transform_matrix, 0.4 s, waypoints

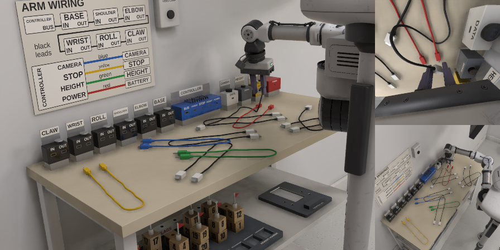R 747 -312 64, 4 -20 -98, 97 23 0, 24. Base. Camera -255 920 460, 72 -63 -31, -67 -74 -6
matrix: -0.230 0.972 0.045 0.747 0.952 0.235 -0.198 -0.312 -0.203 -0.003 -0.979 0.064; gripper: 0.024
base: 0.000 0.000 0.000

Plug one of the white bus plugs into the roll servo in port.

matrix: -0.232 0.972 0.049 0.750 0.952 0.237 -0.195 -0.309 -0.201 0.001 -0.980 0.054
